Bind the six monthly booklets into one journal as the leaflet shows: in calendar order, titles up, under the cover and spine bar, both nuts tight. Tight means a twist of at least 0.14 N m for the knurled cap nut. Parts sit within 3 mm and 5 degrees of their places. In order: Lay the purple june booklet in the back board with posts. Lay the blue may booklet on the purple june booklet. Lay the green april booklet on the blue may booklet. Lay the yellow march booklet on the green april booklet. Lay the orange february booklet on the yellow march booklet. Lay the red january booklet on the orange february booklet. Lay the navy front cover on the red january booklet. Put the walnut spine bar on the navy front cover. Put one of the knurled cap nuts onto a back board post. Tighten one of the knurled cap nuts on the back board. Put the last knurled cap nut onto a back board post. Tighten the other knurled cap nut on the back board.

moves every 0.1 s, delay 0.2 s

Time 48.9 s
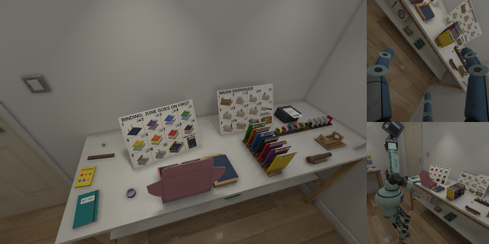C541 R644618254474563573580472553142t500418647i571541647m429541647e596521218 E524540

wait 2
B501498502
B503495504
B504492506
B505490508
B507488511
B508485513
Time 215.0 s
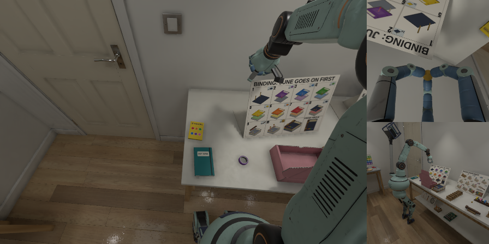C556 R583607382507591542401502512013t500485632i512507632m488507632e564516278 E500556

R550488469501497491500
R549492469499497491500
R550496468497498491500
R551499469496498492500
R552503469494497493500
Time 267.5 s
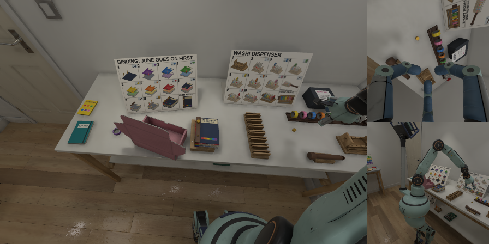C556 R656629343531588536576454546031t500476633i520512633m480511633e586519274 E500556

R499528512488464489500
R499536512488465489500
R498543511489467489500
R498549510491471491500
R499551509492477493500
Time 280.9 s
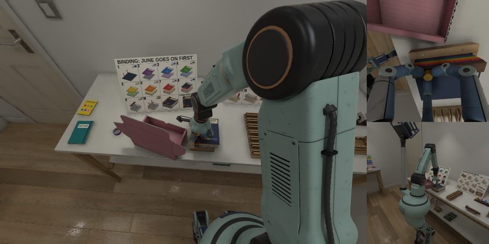C556 R523664338500600499557501582019t500482632i515508632m484508632e540529294 E500556

R500500500500445500500i499500500
R500500500500444500500
R500500500500443501500
R500500501500443501500
R500500500500444500500
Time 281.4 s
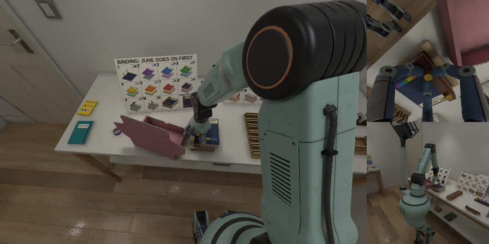C556 R523663338501600499457501590019t500482632i515508632m484508632e540529294 E500556

R500500500500443500500
R500499500500444501500
R500499500500445501500
R500500500501444501500
R500500500501444501500
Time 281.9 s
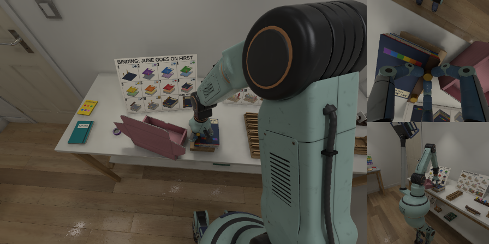C556 R523663339500600499400500505019t500482632i514508632m484508632e541529294 E500556

R500500500500443500500
R500500500500444500500
R500500500500444500500
R500500500500446501500t500504501i497498501m504499500
R500500500500455501500
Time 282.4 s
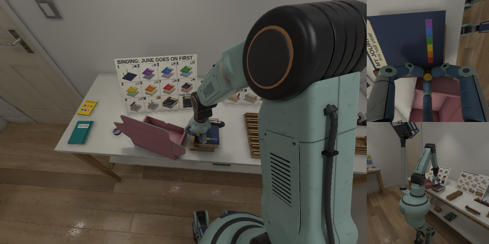C556 R523663339500600499448499414019t500482632i514508632m484508632e540528294 E500556

R500500501500469500500t500504501i496498501m504498501
R500500500500490500500t500500499i499500499m501500499
R500500500500512500500t500502497i496498496m504498496
R500500500500533500500t500504496i493496494m507497494
R499500500500548499500i494496496m506497496
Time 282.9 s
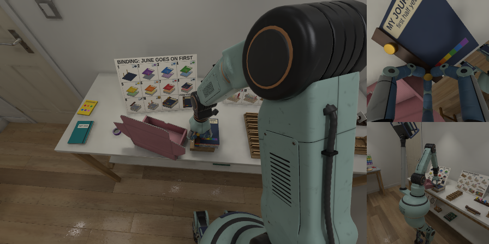C556 R523663339500600499513499401014t500485633i513508634m486507633e540528294 E500556

R499499500500554499500t500504498i494497496m506496496
R500499500500556500500i493497496
R500499500500555500500t500504498i492497495m507495496
R500499500500555499500
R500499500500556499500m507495495
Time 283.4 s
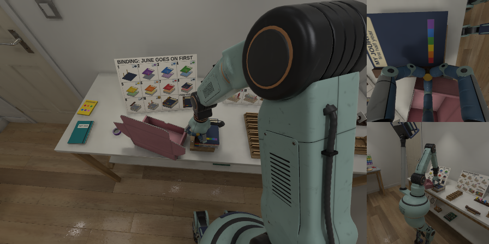C556 R523663339500600499433499425013t500486632i513506632m487508632e541528294 E500556

R500499500500555499500i492498495
R500499500500556500500
R500500500500555500500
R501500500500556500500
R501499500500556500500
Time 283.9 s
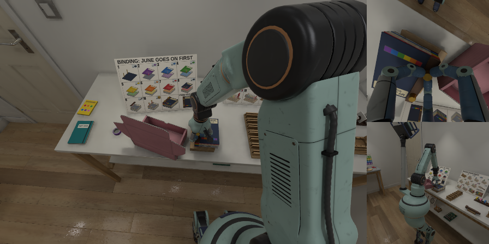C556 R523663339500600499402501521013t500486632i512506632m487507632e540528294 E500556

R501499500499556500500
R500500500499555499500
R500500500500555499500
R500499500500555500500
R500499500500556500500
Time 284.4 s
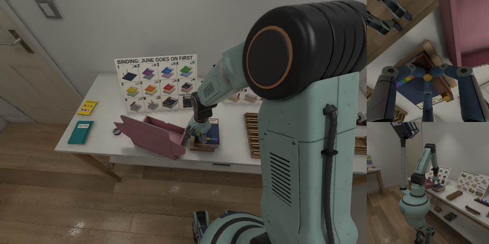C556 R523663339500600499462501592013t500486632i512506632m487507632e540529294 E500556

R500499500500556499500
R500499500500555499500
R500499500500555500500
R500499500500556500500
R500499500500556499500
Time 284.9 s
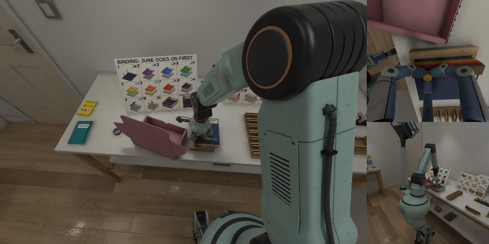C556 R523664339500600499569501572013t500486632i512506632m487507632e540529294 E500556

R500499500500555499500
R499499499500556499500
R500499499500556499500
R500499500500555500500m506494495
R500499500500544500500
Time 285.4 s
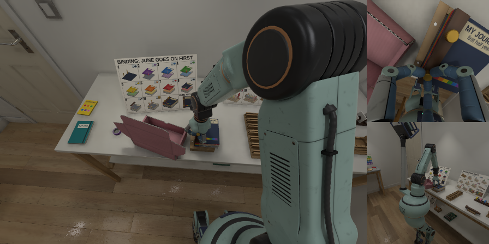C556 R523664339500600499597499475013t500486632i512506632m487507632e540529294 E500556

R500499500500531500500
R500500500500517500500
hold
hold
R500499500500495500500t500503498i494499497m506497496
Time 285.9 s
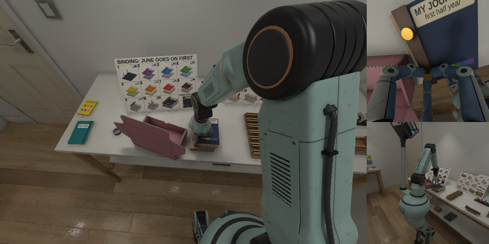C556 R523664339500600499557500418012t500486632i512506632m487506632e541529294 E500556

R500499500500487500500t500501499i498499499m502499499
R500499500500470500500t500499500i501500500m499500500
R500499500500453500500t500497500i503501500m497501500
R500499499500445500500t500497500i503501500m498502500
R500500499500444500500
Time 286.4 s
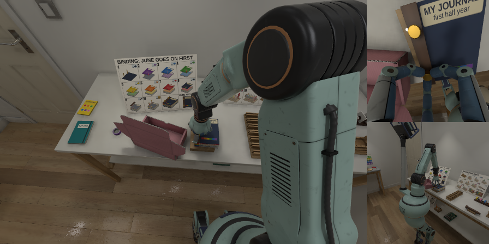C556 R523664339500600499574500433014t500485632i512507632m486506632e541529294 E500556

R500500500500444501500
R500500500500444501500
R500500500500444500500i501501500
R500500500500443500500
R500500500500445501500i501501500m500501500
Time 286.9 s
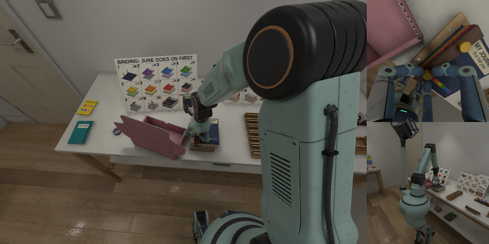C556 R523663339500600499595500531020t500482632i515508632m484508633e541528294 E500556

R500499500500445501500
R500499500500445500500
R500500500500444500500
R500500500500443501500t500499501
R500500500500443501500
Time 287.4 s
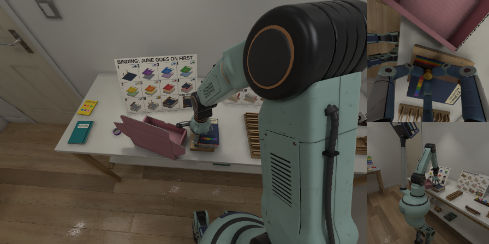C556 R523663339500600499519501598021t500482632i516509632m484509633e540528294 E500556

R500500500500444500500
R500500500500443500500
R500500501500445501500
R500499501500445501500
R500499500500445500500
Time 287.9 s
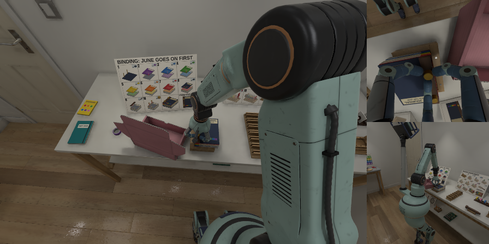C556 R523663339500600499423501563022t500481633i516509632m484509633e540528294 E500556

R500500500500443500500
R500500500500445500500
R500500500500445501500
R500500500500444501500
R500500500501443501500
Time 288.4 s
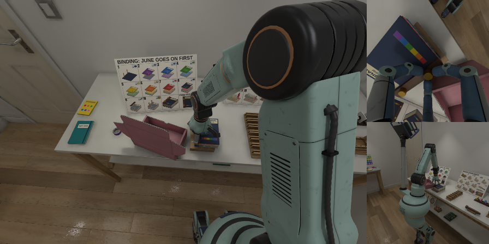C556 R523663339501600499407500464022t500481633i516509632m484509633e541528294 E500556

R499499500501444501500
R500499500500446500500t500505500i496498501m504498500
R500500500500456500500
R500500500500468500500t500505500i496498500m504498500
R500500500500490500500t500505500i499500500m500500499
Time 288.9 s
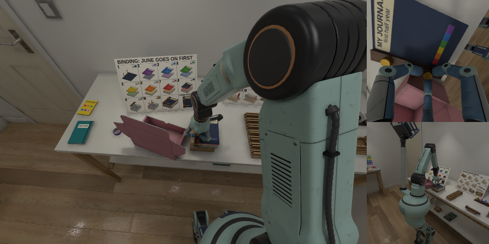C556 R523663339500600499486499401020t500481633i515509632m484509633e541528293 E500556

R500500500500511500500t500502498i497498497m503498497
R500500500500532500500t500503496i494496495m507497495
R500500499500548500500t500505495i491494493m510495494
R500500499500555499500i491495494m508495495
R500500500500557499500t500505497
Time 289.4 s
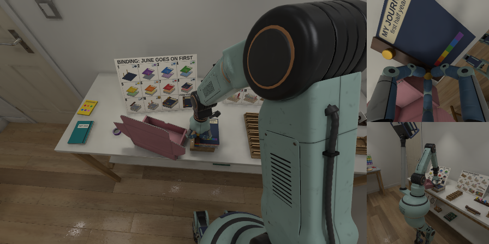C556 R523663339500600499490499401014t500486633i513507633m486508632e541528293 E500556

R500500500500556500500i492497495m507496496
R500500500500556500500
R500500500500556499500
R500500500500556499500
R500500500500556500500
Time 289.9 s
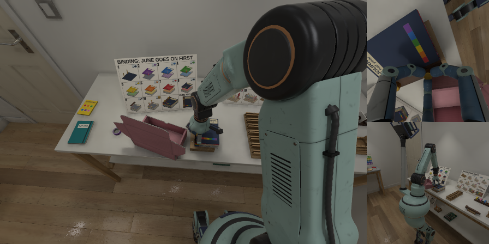C556 R523663339500600499408500460013t500486632i513506632m487507632e541528294 E500556

R500500500499555500500
R500500500499557500500
R500500500500557499500
R500500500500556499500
R500500500500556500500
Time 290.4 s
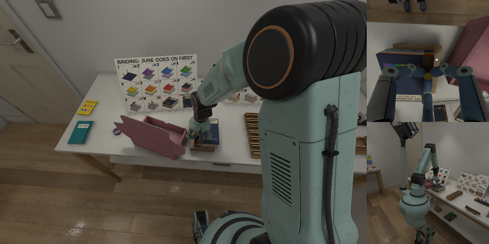C556 R523663339500600499420501560013t500486632i513506632m487507632e541528294 E500556

R501500500500556500500
R501500500500556499500
R500500500500555499500
R500500500500556500500i491498495
R500500500500556500500
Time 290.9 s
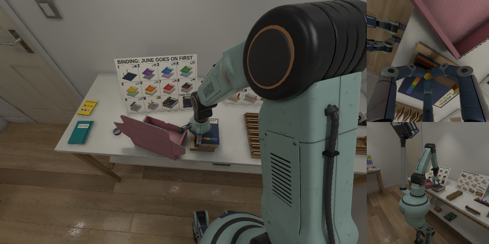C556 R523663339501600499514501599013t500486632i513506632m488507632e541528294 E500556

R500500500500556500500
R500500500500556500500
R501500500500556499500
R501500500499556499500
R500500500500556500500
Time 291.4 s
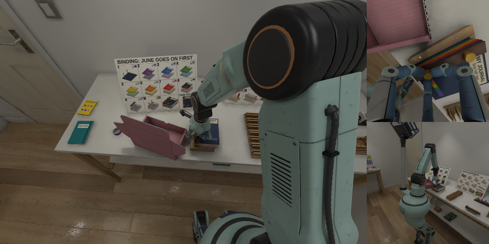C556 R523663339500600499593500537013t500486632i513507632m487507632e541528294 E500556

R500500500500556500500
R500500500500554499500
R500500500500544499500
R500500500500531500500
R500500500500517500500
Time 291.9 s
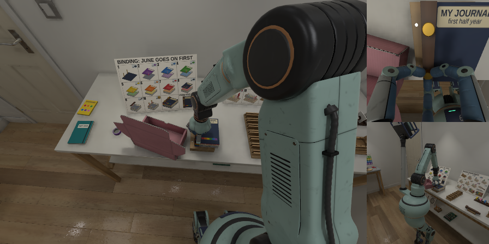C556 R523663339500600499578499437013t500486632i513507632m487507632e540528294 E500556

hold
R500500500500501500500
hold
R500500500500499500500t500504498i493498497m505497497
R500500500500495500500t500501499i498499499m502499499
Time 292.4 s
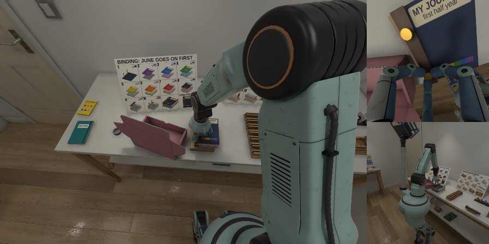C556 R523663339500600499556499417013t500486632i513507632m487507632e540528294 E500556

R500500500500488500500t500499500i501500500m499500500
R500500500500470500500t500497500i503501500m498502500
R500500500500453501500t500497500i503501500m498502500
R500500500500446501500
R500500500500444501500i501501500
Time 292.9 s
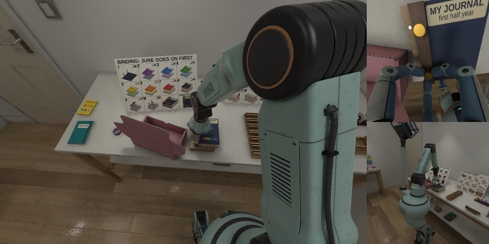C556 R523663339500600499580499440017t500484632i514508632m485508632e540528294 E500556

R500500500500443501500t500499500
R500500500500444500500m499500500
R500500500501444500500
R500500500500445501500
R500500500500443501500i501500500
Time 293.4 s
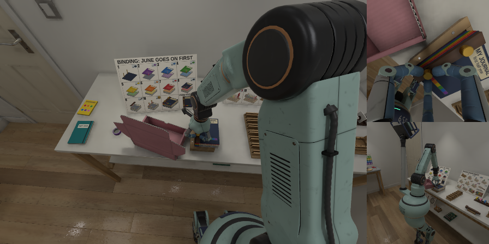C556 R523663339501600499591500541021t500482632i516509632m484509632e540528294 E500556

R500500500500443501500
R500500500500444500500
R500500500500444500500
R500500500500444501500
R500500500500444501500
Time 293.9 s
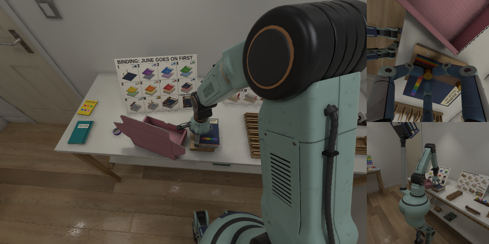C556 R523663339501600499508501600021t500481632i517509633m484509632e540528294 E500556

R500500500500443500500
R500500500500444500500
R500500500500444501500
R500500500500444501500
R500500500500444500500
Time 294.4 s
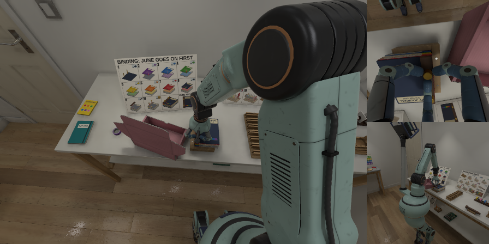C556 R523663339500600499416501555022t500481632i517509633m484509632e540528294 E500556

R500500500500444500500
R500500500500443501500
R500500500500443501500
R500500500501443501500
R500500500501444500500
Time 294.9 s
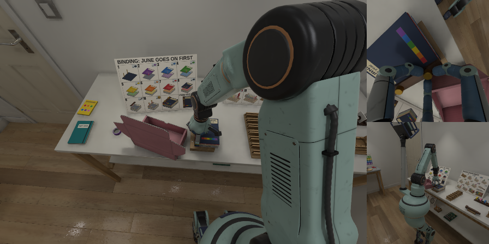C556 R523663339500600499412499453022t500481632i517509633m484509632e541528294 E500556

R500500500500445500500
R500500500500446500500t500505500i495498500m504498500
R500500500500454501500
R500500500500469501500m504498500
R500500500500490500500t500499500i500500499m504498500
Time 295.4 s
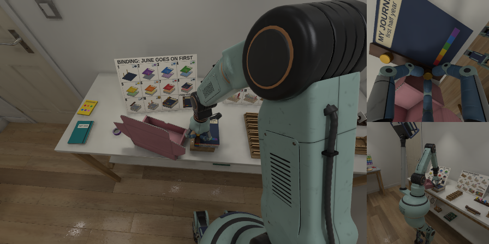C556 R523663339501600499496499400018t500484632i515508633m485508632e540528294 E500556

R500500500500511500500t500501499i497498498m503499498
R500500500500533500500t500503498i495496496m506497496
R500500500500548499500t500505497i494495496
R500500500500555499500i494496496
R500500500500556499500i493497496m505496495
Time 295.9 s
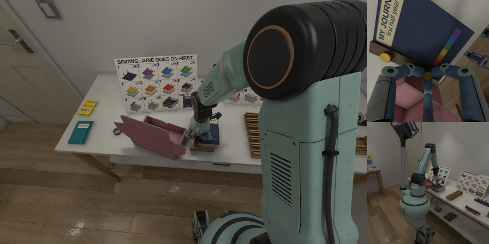C556 R523663339500600499480499402014t500485632i513507632m487508632e541528294 E500556

R500500500500556500500t500505497m506495495
R500500500500556500500i492497495
R500500500500556499500
R500500500499556499500
R500500500500556500500
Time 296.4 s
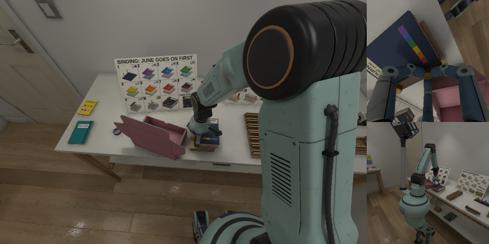C556 R523663339500600499405500469013t500485632i513507632m488507632e540528294 E500556

R501500500500556500500
R500499500500556500500
R500500500500556499500
R500500500500556499500
R500500500500556500500
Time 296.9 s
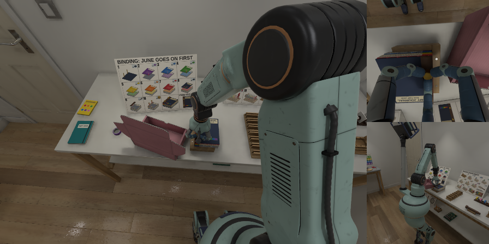C556 R523663339500600499426501568013t500485632i512507632m488507632e540528294 E500556

R500500500500556500500
R500500500500555500500
R500500500500555500500
R500500500500556500500m506494496
R500500500500556499500
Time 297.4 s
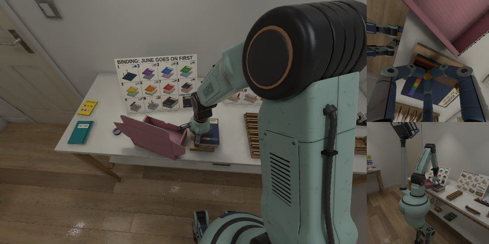C556 R523663339500600499523501597013t500485632i512507632m488507632e540529294 E500556

R500500500500555499500
R500500500500555500500
R500500500500557500500
R500500500500556500500i494497497m507495495
R500500500500555499500
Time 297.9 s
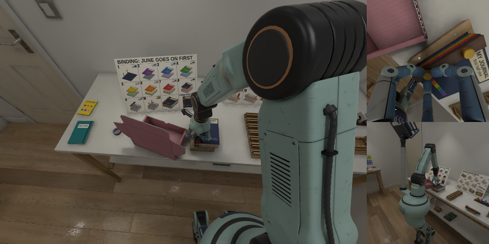C556 R523664339500600499596500527013t500485632i512507632m487507632e540529294 E500556

R500500500500554499500
R499500500500553500500
R500500500500545500500
R500500500500532500500
R500500500500516500500
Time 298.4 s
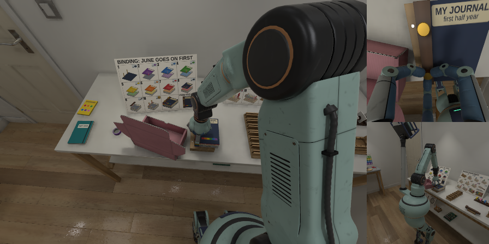C556 R523664339500600499573500432013t500485632i513507632m487507632e540528294 E500556

hold
hold
R500500500500495500500t500504498i495497497m505496496
R500500500500487500500t500501499i498499499m502499499
R500500500500470500500t500499500i501500500m499501500
